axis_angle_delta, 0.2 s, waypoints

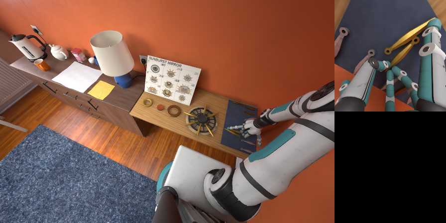R 493 -176 22, 0 0 -100, 99 -17 0, 9, tips 0 -12 145, 107 -35 134, 7 10 146, -8 11 145, -109 -35 133. Base. Camera 4 213 830, 46 20 -87, 40 -91 0

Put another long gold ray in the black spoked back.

position: 0.5 -0.1 -0.1; rotation: 0.09 -0.40 0.91 0.3; gripper: 0.8; thumb: 0.0 0.0 0.0; index: 0.0 0.0 0.0; middle: -0.1 -0.1 0.0; ring: 0.0 -0.1 0.0; little: 0.5 0.2 0.4
base: 0.1 0.0 0.1
